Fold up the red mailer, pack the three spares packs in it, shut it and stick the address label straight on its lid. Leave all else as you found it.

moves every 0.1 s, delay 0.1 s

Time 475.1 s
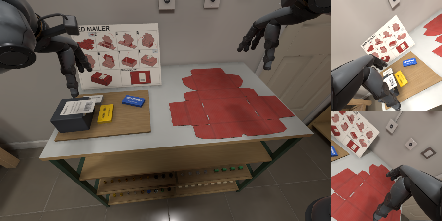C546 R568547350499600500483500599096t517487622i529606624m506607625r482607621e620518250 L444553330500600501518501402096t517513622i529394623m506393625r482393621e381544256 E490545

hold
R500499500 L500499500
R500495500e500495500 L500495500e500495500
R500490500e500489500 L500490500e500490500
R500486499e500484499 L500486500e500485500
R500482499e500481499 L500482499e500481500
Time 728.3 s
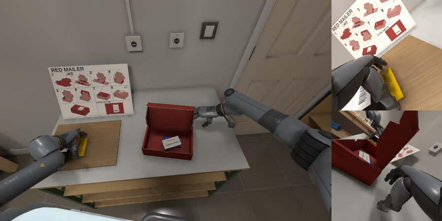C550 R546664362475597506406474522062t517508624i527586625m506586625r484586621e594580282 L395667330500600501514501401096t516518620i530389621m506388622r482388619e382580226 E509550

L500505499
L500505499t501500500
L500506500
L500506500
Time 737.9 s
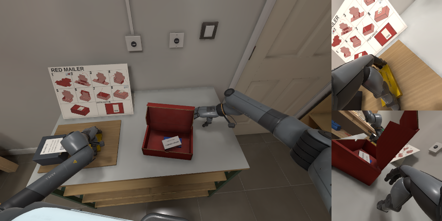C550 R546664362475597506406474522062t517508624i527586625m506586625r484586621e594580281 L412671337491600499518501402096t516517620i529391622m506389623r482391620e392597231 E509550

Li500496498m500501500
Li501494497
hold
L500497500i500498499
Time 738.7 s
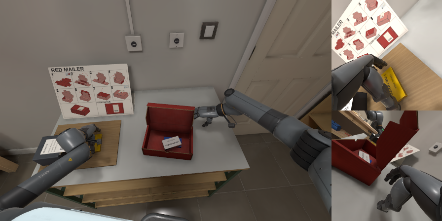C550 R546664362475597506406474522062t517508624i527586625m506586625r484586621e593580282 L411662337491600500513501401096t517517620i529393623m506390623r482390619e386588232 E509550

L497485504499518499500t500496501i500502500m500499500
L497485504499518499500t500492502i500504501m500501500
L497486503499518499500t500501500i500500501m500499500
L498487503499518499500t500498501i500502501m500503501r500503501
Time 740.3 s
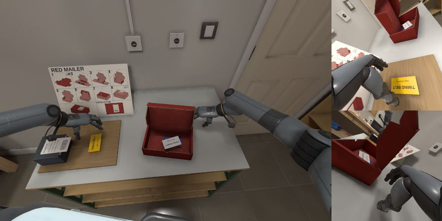C550 R546664362475597506406474522062t517508624i527586625m506586625r484586621e594580282 L409650341498600502417499444087t517503624i528400625m506400625r483402621e377554255 E509550

L500498501499519499500t500501499m500501500
L500498501499519499500t500498500i500503500m500505500r500503500
L500498501499518499500m500505500
L499498501499517499500i500503500
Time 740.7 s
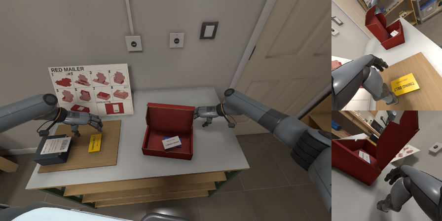C550 R546664362475597506406474522062t517508624i527586625m506586625r484586621e594580281 L409649341500600501405500469082t517502624i528404625m506404625r483405621e379561258 E509550

L499499501500511500500t500498500i500499500m500499500
L500500500500504500500t500494500i500501500m500501500
Lt499501500i500499500m500500499
Lt499498500i500502500m500502500
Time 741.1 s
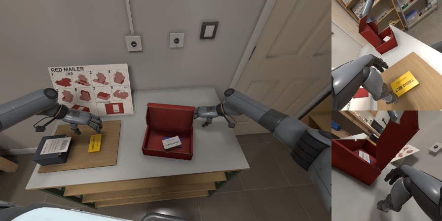C550 R546664362475597506406474522062t517508624i527586625m506586625r484586621e594580281 L409649341501600500402501482077t517498624i528405625m506405625r483406621e380564260 E509550

L500501499t500502499m500501500
L501509496m500500501
L502519492t500500499i500500499m500501500r500502500
L503523489t500497501i500499500
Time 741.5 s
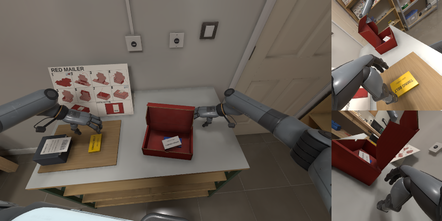C550 R546664362475597506406474522062t517508624i527586625m506586625r484586621e593580281 L409652340500600500402501482077t517500623i528406625m506406625r483406621e380566259 E509550

L503523489t500499501i500501500
L503524492i500502500e502508499
L501525495t500499500i500501500m500502500r500502500
L501525498t500501500i500499500m500501500
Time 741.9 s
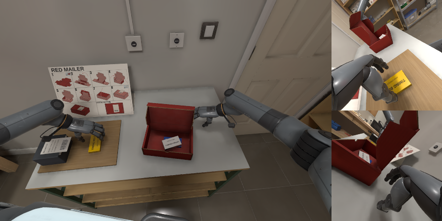C550 R546664362475597506406474522062t517508624i527586625m506586625r484586621e594580282 L410664336500600500402500482074t517498624i528408625m506408624r483408621e381570259 E509550

L501525499t500494500i500503500m500502500r500502500
L500516500t500499500i500503500
Lt500495500i500503500m500502500
Lt500487500i500506500m500505500
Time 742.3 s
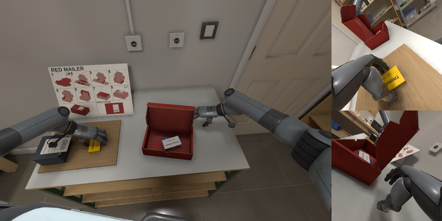C550 R546664362475597506406474522062t517508624i527586625m506586625r484586621e594580282 L410670336500600500402500482070t517496624i528410625m506409624r484409621e383575260 E509550

Lt500488500r500503500
Lt501482499i499509500m500507500
Lt500504499i500498500m500499500
Lt500507499m500498500
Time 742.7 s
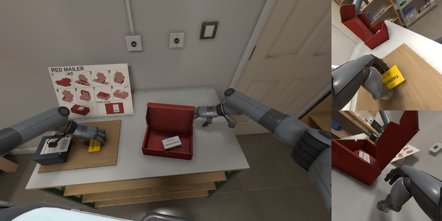C550 R546664362475597506406474522062t517508624i527586625m506586625r484586621e594580282 L410670336500600500402500482054t517487624i527417625m506415624r484412621e383575260 E509550

Lt500507499i500499499m500499500r500503500
Lm500502500
Lt500500501i500501500r500502500
hold
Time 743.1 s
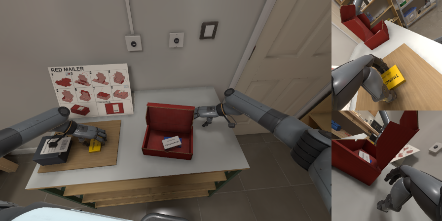C550 R546664362475597506406474522062t517508624i527586625m506586625r484586621e594580282 L410670336501600500402501482063t517493623i527415624m506414624r484415621e383575260 E509550

Lt500496500i500503500m500502500r500502500
Lt500496500i500502500
Lt500489500i500506500m500502500r500502500
Lt501481499i499510500m500505500
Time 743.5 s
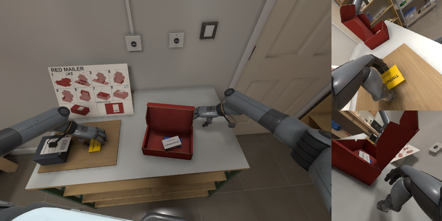C550 R546664362475597506406474522062t517508624i527586625m506586625r484586621e594580282 L410670336500600500402500482058t517491624i527418625m506416624r484417621e383575260 E509550

Lt501479497i499510499m500506499r500503500
Lt502480497i499511499m500506499r501507500
Lt502484498i499510499r500503500
Lt502481498i499512499m500506500
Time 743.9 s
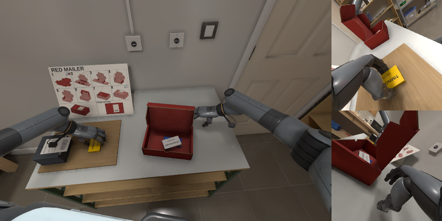C550 R546664362475597506406474522062t517508624i527586625m506586625r484586621e594580282 L410670336500600500402500482051t517487624i527420625m506419624r484419621e383575260 E509550

L501501499t502480497r500502500
L500493499
L500484499t502480497m500505499
L500477500t501484498i499509499m500504499
L501477500
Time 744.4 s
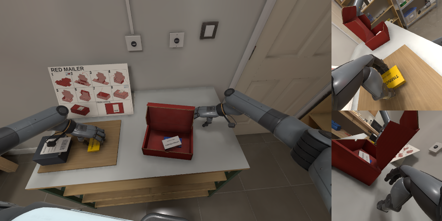C550 R546664362475597506406474522062t517508624i527586625m506586625r484586621e594580281 L410664335500600500402500482051t517487624i527420625m506419625r484418621e381571259 E509550

L500486500
L500495500i499510499
Lt501483498
hold
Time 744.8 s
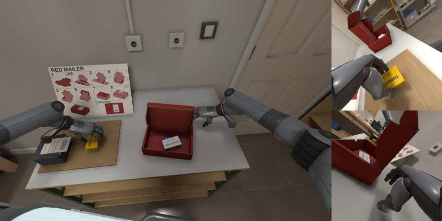C550 R546664362475597506406474522062t517508624i527586625m506586625r484586621e594580282 L410661335500600500402500482051t517487624i527420625m506419625r484418621e380568258 E509550

L500498500
L500485500
L500470500
L500463499e494471498
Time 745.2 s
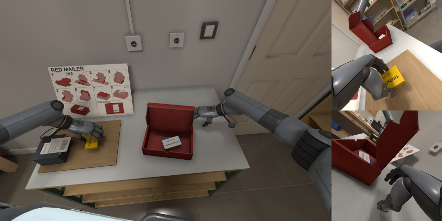C550 R546664362475597506406474522062t517508624i527586625m506586625r484586621e594580281 L410656335500600500402500482051t517487624i527420625m506419625r484418621e379564257 E509550

L502464499499499500500
L511474498500493500500
L521486496500486500500
L525492495499482500500
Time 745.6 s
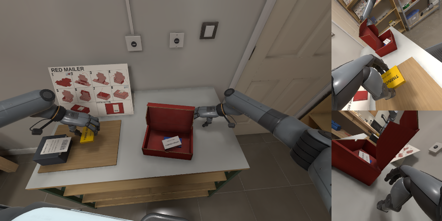C550 R546664362475597506406474522062t517508624i527586625m506586625r484586621e594580281 L414644335500600500403500475051t517487624i527420625m506419625r484418621e377551255 E509550

L527493495500481500500
L527494495500481500500
L526495495500482500500
L523497496500483500500
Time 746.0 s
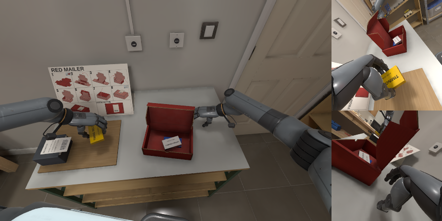C550 R546664362475597506406474522062t517508624i527586625m506586625r484586621e593580282 L425641333499600500414499448051t517487624i527420625m506419625r484418621e378541255 E509550

L520498497500485500500
L519500496500487499500
L521500496500487499500
L522500495500486499500e495526487
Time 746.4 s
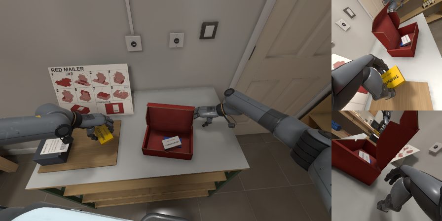C550 R546664362475597506406474522062t517508624i527586625m506586625r484586621e593580281 L434640331500600499427499431051t517487624i527420625m506419625r484418621e377541254 E509550

L522499496501485500500
L523500496501483500500
L525499497501481500500
L526499497501481501500
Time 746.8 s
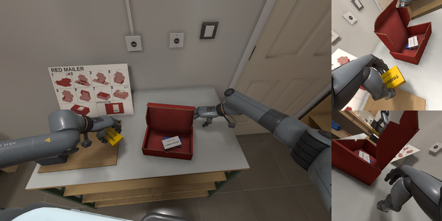C550 R546664362475597506406474522062t517508624i527586625m506586625r484586621e594580282 L444640329500600499446500416051t517487624i527420625m506419625r484418621e376561246 E509550

L529503496501481501500
L535511494500481500500
L543514494500484500500
L549511495500490500500t502483498m500505499
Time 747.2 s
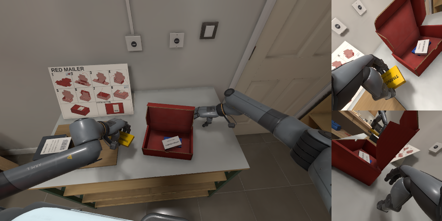C550 R546664362475597506406474522062t517508624i527586625m506586625r484586621e594580282 L458643327500600500473500404051t517487624i527420625m506419625r484418621e386588244 E509550

L553506496500494500500
L554504496500496500500e537538522
L554503496500497500500e539532523
L553503496500497500500e542529521
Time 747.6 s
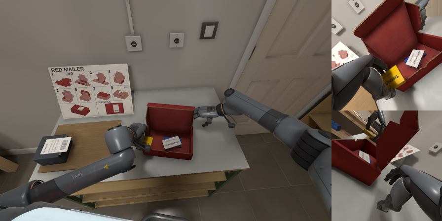C550 R546664362475597506406474522062t517508624i527586625m506586625r484586621e594580281 L481646325500600500482500402051t517487624i527420625m506419625r484419621e402605253 E509550

L553503496500497500500e545525520
L553503496500497500500e546521519
L547505504e542514519
L532512520500499500500e532506519
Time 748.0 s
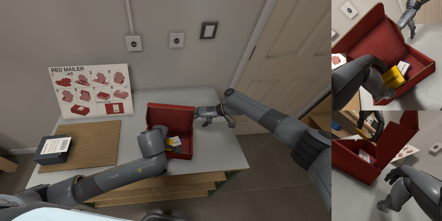C550 R546664362475597506406474522062t517508624i527586625m506586625r484586621e594580282 L504648324500600500487500401051t517487624i527420625m506419625r484419621e422614262 E509550

L517520532e521501519
L508528536e514499517
L503529530e509498511
L500521516501500499500e504499504
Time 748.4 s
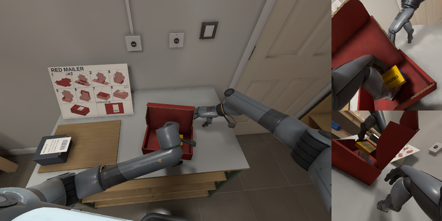C550 R546664362475597506406474522062t517508624i527586625m506586625r484586621e594580281 L512657337499600499488499401051t517487624i527420625m506419625r484419621e430614269 E509550

L499514504
L498511499
L499509499
L499505500
